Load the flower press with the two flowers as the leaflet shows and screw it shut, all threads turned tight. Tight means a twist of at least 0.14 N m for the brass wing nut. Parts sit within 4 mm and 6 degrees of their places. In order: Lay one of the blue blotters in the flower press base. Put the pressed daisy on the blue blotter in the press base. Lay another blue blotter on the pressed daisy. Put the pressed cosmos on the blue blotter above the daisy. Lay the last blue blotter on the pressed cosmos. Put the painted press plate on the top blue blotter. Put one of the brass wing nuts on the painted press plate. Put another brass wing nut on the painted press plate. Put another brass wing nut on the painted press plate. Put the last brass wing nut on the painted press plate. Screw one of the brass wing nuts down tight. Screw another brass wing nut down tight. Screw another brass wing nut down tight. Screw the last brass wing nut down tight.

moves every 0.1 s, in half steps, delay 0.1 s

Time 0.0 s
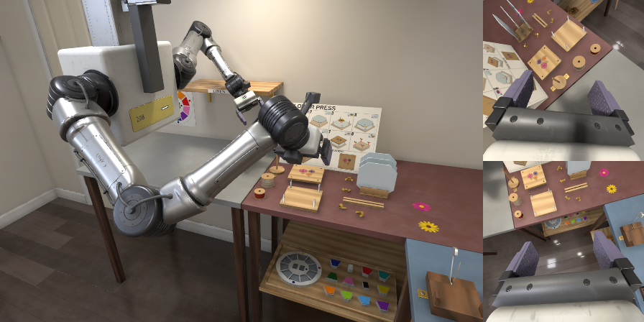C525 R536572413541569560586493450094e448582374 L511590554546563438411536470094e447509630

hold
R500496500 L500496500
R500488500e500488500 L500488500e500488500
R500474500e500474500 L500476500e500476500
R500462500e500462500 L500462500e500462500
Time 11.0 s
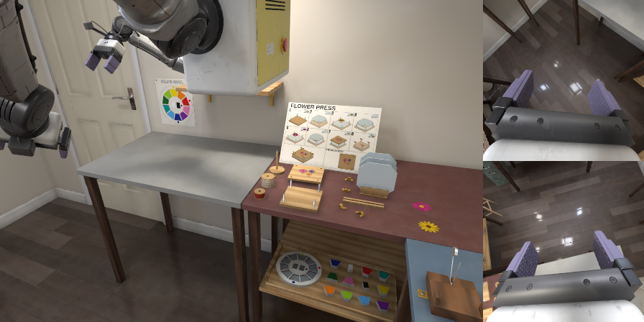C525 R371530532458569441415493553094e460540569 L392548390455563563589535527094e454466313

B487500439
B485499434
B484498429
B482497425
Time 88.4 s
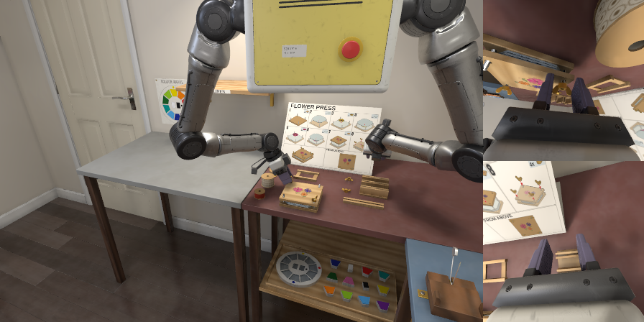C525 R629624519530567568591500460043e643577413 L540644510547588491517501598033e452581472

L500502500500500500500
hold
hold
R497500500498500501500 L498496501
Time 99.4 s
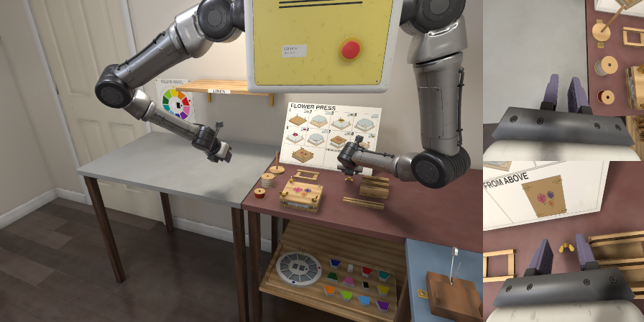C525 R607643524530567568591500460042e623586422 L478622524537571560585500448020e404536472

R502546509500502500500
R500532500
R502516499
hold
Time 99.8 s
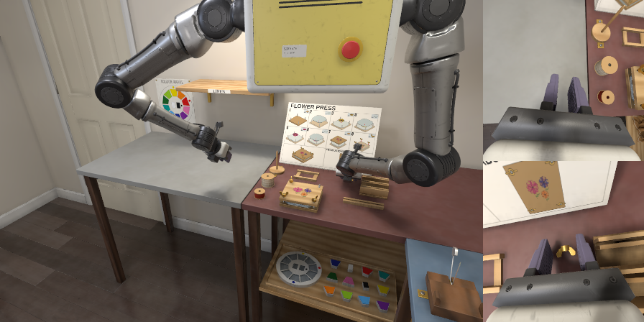C525 R608651526531567567591500458042e620587425 L478622523537571560585500448020e404536472

hold
R497498500500500500483
R499500498
hold
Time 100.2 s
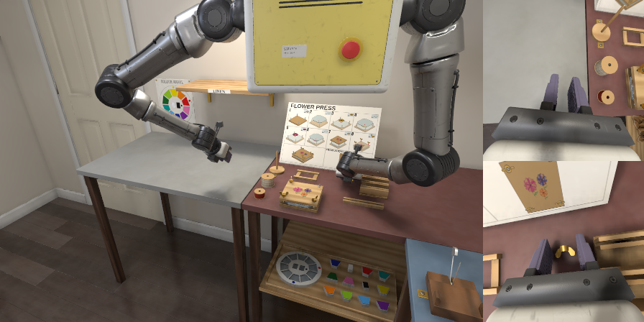C525 R608651526531567567591500458042e620587425 L478622524537571560585500448020e404536472

hold
hold
hold
hold
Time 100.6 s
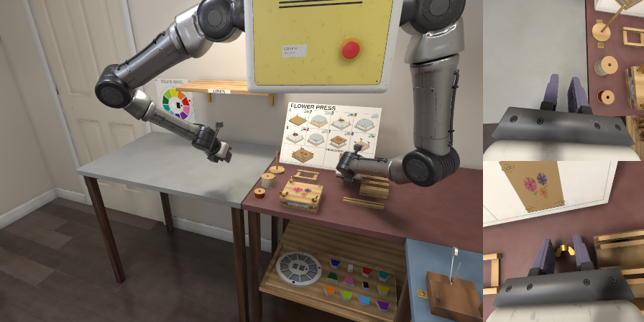C525 R608651526531567567591500458033e620587425 L478622524537571560585500448020e404536472

hold
R496476498498502507500
R490452495495504515500
R480452486488510532500
R467470478480514547500
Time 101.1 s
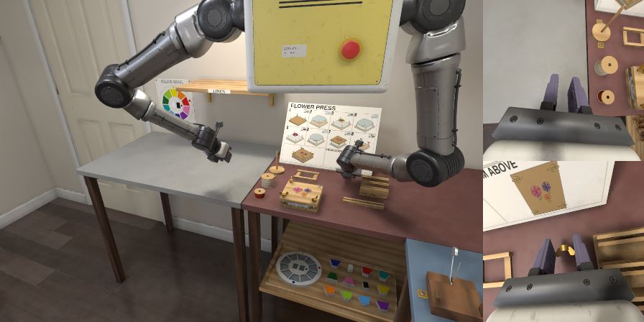C525 R606644525525573563589508455033e623586423 L478622524537571560585500448020e404536472

R457484472472516553500
R452490470469516553500
R451494468467516550500
R448496468464516550500e487504506
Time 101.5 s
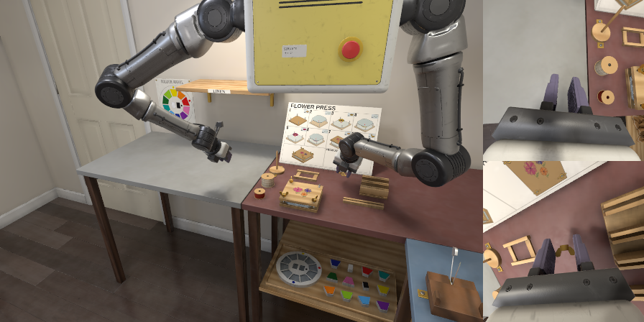C525 R597642518501590544576528441033e625586423 L478622524537571560585500448020e404536472

R447496467463516548500
R448498465459516547500
R450498464456516544500
R450498467455514542500
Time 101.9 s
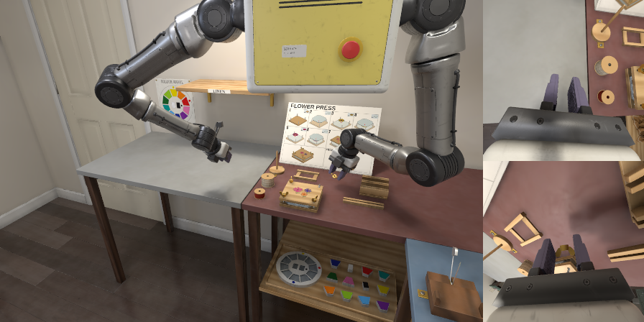C525 R586641511475595518559530425033e621587425 L478622524537571560585500448020e404536472

R448496465453514541500e470506521
R448498465452514539500e465506520
R451498465452514536500e464506523
R455500467452512534500e469504525
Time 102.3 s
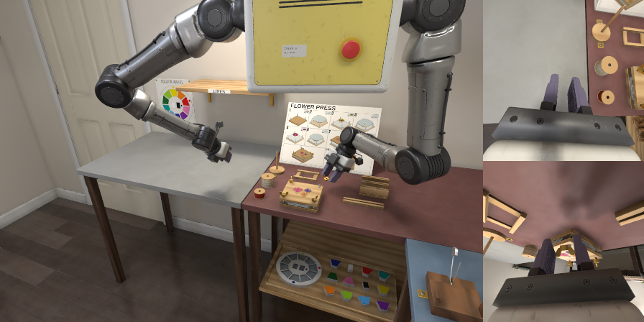C525 R576641503450586490544515411033e614588429 L478622524537571560585500448020e404536472

R464502473460508527500e473504521
R474504483469506519500
R486502491484504509500
hold
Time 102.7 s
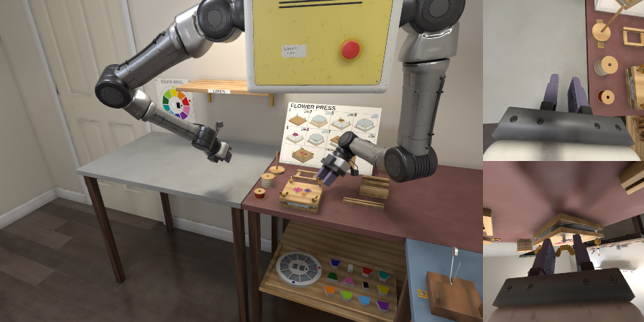C525 R570641499438574474538500408033e610589432 L478622524537571560585500448020e404536472

R500500500500500500500
hold
hold
R500502500
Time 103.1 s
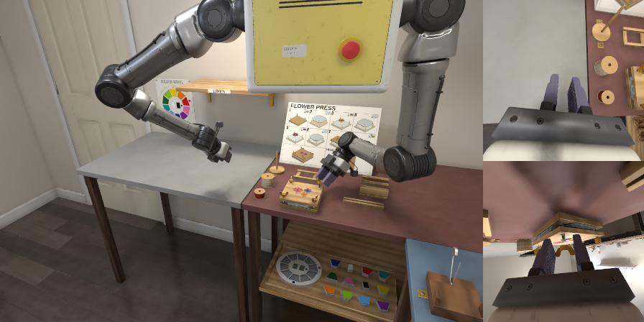C525 R570641499438574474538500408033e610589432 L478622524537571560585500448020e404536472

R503504500500498500500
R503506500
R501506502
R500510500
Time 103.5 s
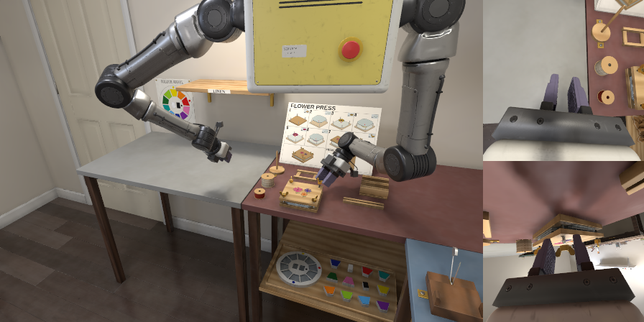C525 R571642499438574474539500408033e610589433 L478622524537571560585500448020e404536472

R500510500
R500508500
hold
hold
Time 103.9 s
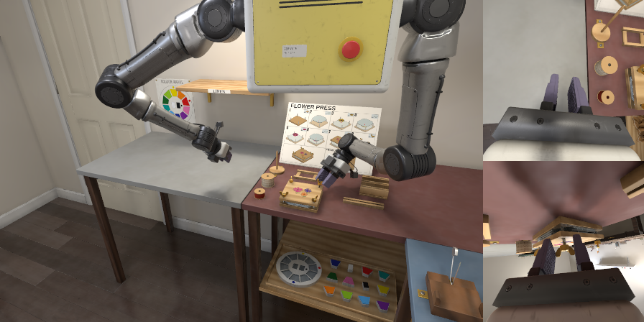C525 R571643499437573473539500408033e610588433 L479622524537571560585500448020e404536472

hold
R499494498
R499484498
R499482498
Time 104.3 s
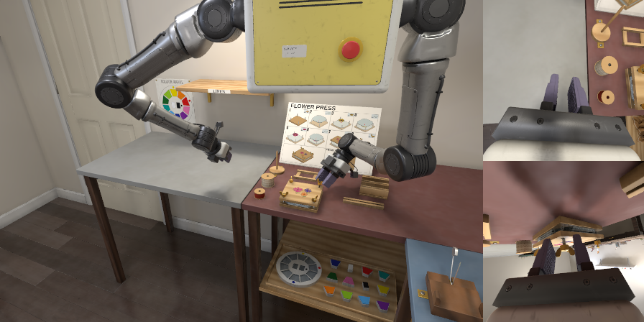C525 R571641499438574474539500408033e611589433 L478622524537571560585500448020e404536472

R500492500
hold
hold
R501504502503498497500
